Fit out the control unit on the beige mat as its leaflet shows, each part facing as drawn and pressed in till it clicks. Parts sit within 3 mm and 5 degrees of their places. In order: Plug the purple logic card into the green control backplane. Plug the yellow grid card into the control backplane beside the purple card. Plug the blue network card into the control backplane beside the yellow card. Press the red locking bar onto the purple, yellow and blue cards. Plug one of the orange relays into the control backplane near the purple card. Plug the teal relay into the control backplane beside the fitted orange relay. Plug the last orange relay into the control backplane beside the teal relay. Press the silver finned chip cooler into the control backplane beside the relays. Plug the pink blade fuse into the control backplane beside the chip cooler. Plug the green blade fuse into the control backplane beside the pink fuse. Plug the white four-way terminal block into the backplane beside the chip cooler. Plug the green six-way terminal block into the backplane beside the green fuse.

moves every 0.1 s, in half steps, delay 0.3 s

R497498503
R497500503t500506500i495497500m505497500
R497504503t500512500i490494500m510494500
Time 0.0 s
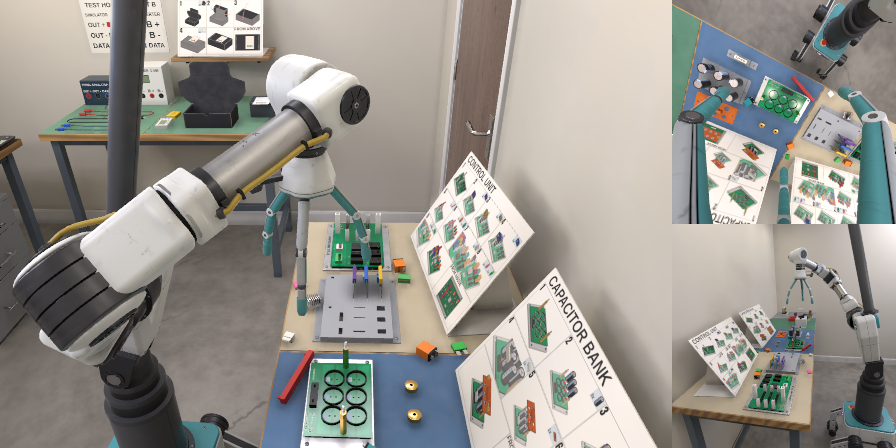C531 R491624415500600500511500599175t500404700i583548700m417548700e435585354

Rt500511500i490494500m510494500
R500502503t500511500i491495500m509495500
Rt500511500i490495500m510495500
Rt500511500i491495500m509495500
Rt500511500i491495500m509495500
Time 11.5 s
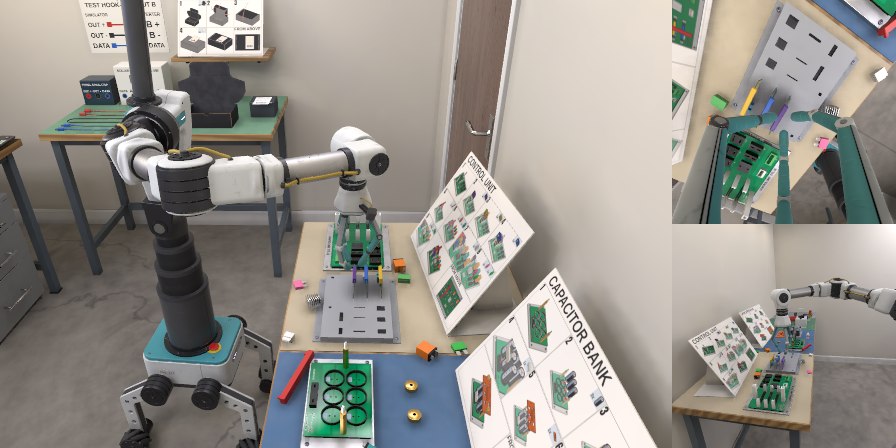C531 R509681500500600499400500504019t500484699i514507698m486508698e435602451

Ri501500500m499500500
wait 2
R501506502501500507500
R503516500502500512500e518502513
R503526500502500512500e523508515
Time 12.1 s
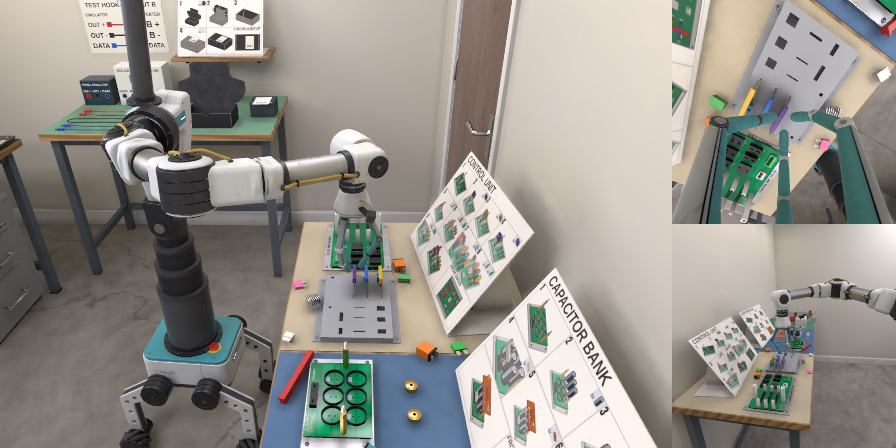C531 R509681500500600499400500504024t500481699i516509699m484509699e435602451

R503526500501500507500
R498526501
R498526501
R498520501
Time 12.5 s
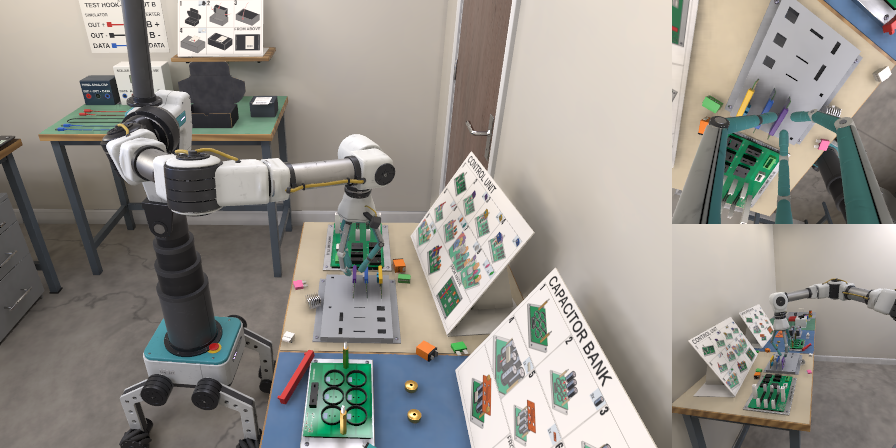C531 R509684500494600500400494504024t500481699i516509699m484509699e438602453

R500510503t500502500i498499500m502499500
Rt500505500i496498500m504498500
Ri496498500m504498500
R497498503t500505500i496498500m504498500
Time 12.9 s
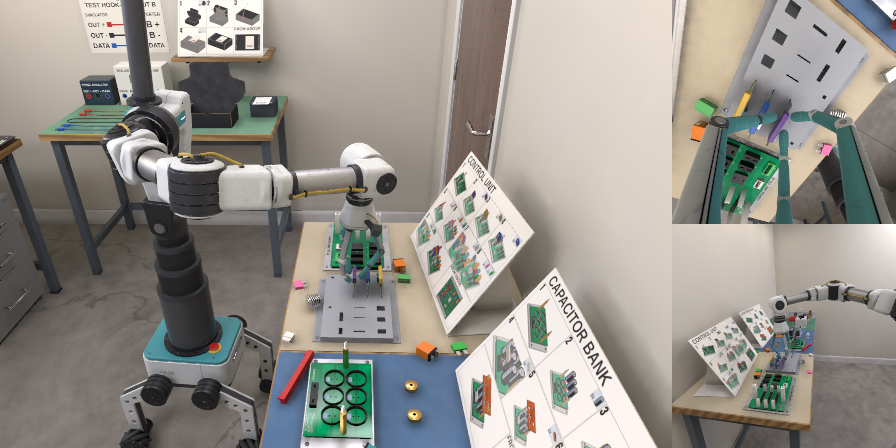C531 R509689499493600500400493504024t500481699i516509699m484509699e439604453

Rt500505500i496498500m504498500
Rt500500501i496498500m504498500
Rt500499500i496497500m499500500
Ri495497500m499500500
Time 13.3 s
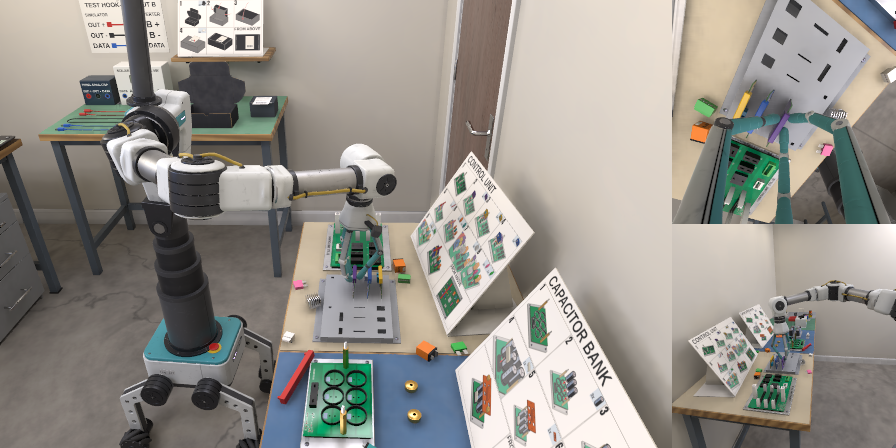C531 R509689499494600500400494504014t500487700i511507700m489507699e439604453

Ri495496500
Rt500505498i496497497m505497498
Rt500512496i489493494m513492495
Rt500517494i482489491m519489492
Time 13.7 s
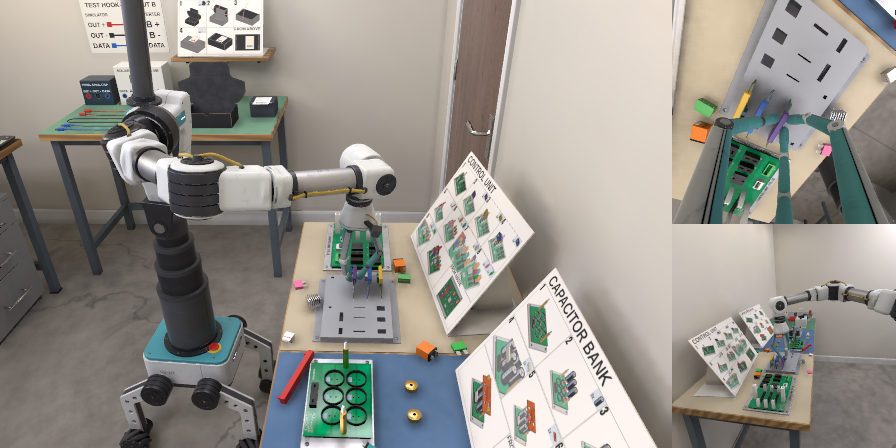C531 R509689499494600500400494504012t500486700i508505700m489507700e439604453

Rt500518494i482487491m516489492
hold
Ri484486492
Rt500516494m514489493
hold
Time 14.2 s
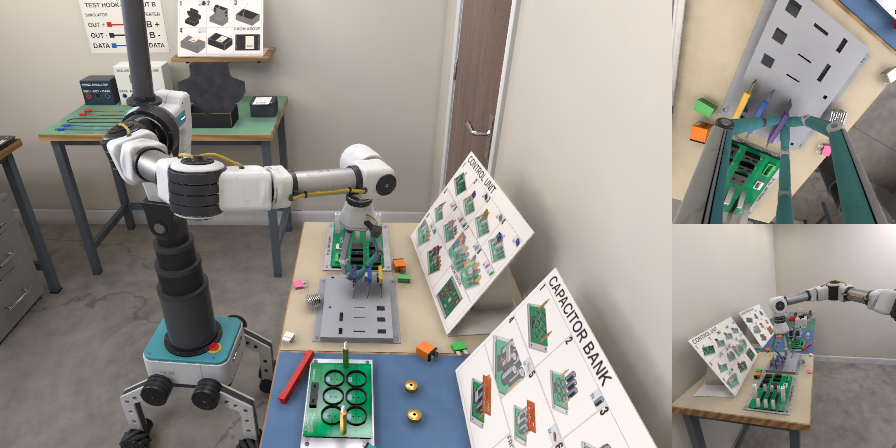C531 R509689499494600500400494504004t500488699i504505698m495505698e439604453

hold
R498474501
R499450506i485486492m514488493
R503430529499500498500
R507430556500500497500t500517494i486485492
R512440588499500496500
R515454611
R518466624
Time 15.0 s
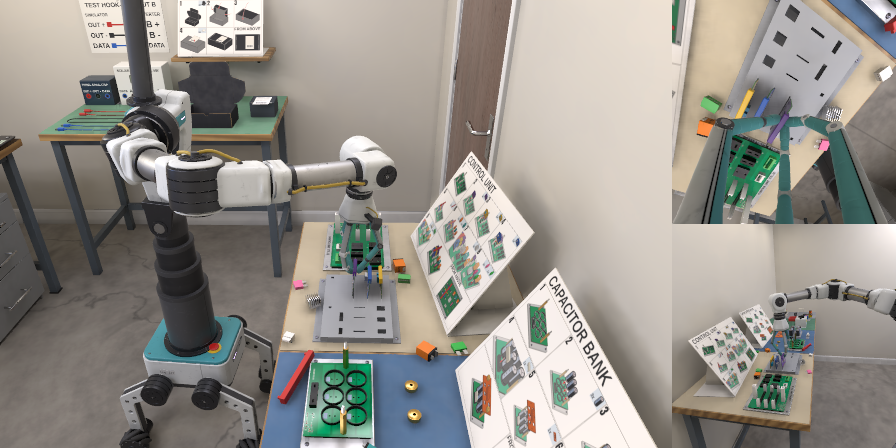C531 R510683500494600500400494504004t500488699i504505698m494504698e439602453

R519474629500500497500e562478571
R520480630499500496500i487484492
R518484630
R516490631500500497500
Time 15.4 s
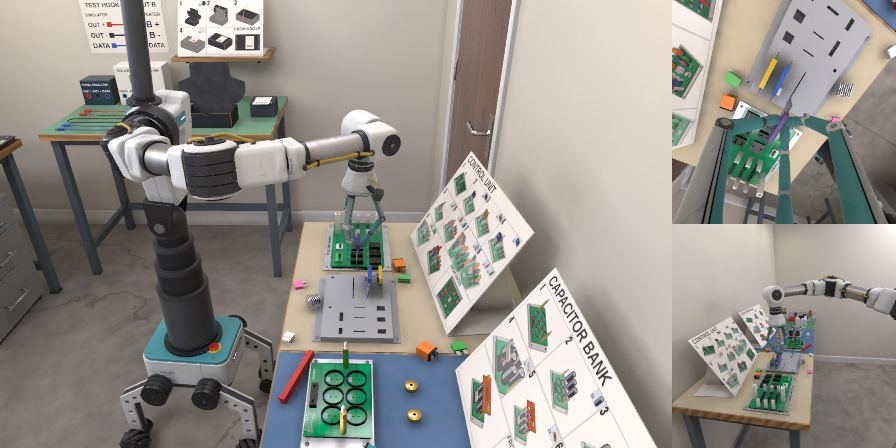C531 R512675517496600500400496504004t500488699i504504698m495504698e446598461

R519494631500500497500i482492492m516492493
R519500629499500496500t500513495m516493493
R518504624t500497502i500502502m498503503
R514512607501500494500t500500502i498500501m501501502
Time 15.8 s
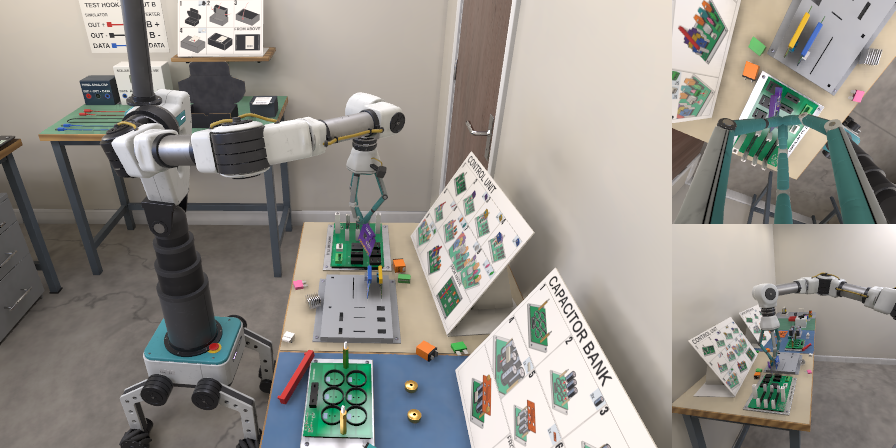C531 R517672542497600499400497504000t500493698i504500698m496500697e459594479

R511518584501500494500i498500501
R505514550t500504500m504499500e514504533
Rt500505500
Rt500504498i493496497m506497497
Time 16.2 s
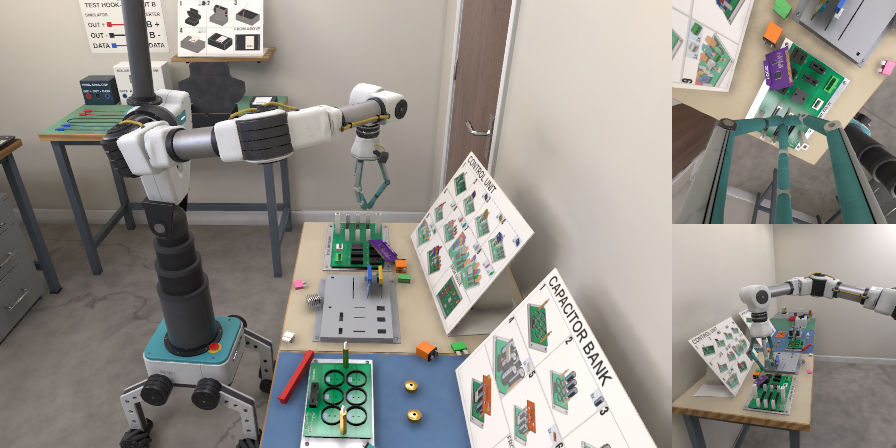C531 R520673560499600499400499504001t500491699i505502700m494502700e466595491

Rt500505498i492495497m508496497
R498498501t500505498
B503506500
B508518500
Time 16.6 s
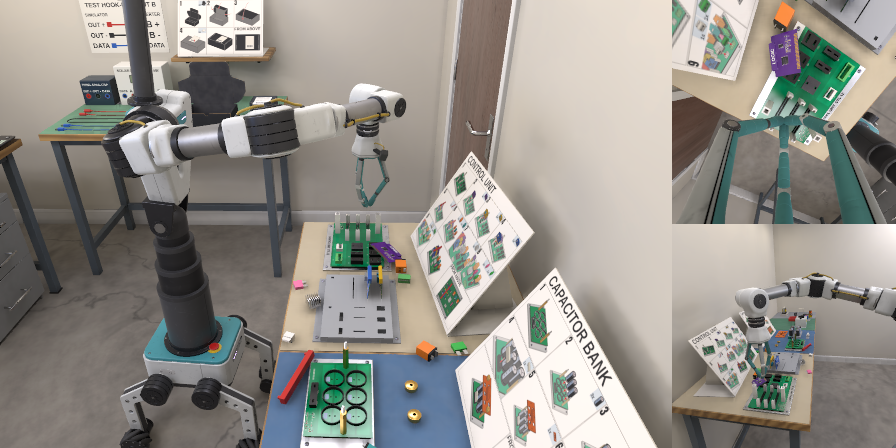C531 R521675566501600499400501504000t500494700i505503700m495503700e467595495

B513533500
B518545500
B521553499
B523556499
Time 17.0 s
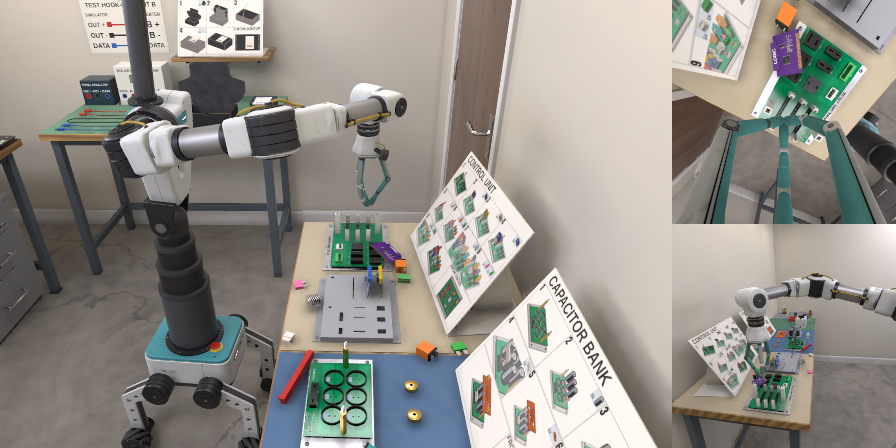C531 R524675569501600500400501504000t500494699i504502700m495503700e471595503

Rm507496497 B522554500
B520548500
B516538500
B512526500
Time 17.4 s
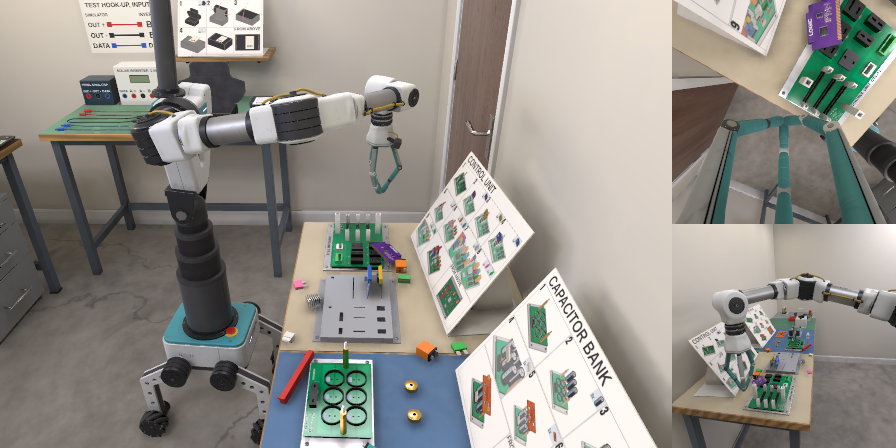C531 R533675590501600499400501504000t500494699i504502700m495503700e480595520

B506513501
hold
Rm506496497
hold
